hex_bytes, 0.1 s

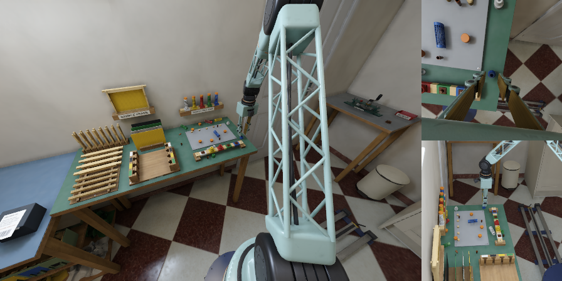R 245 656 853, 0 100 0, 93 0 37, 40. Camera 710, 0 66 75, 100 0 0

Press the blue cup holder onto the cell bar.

80B80384F800800800D0B
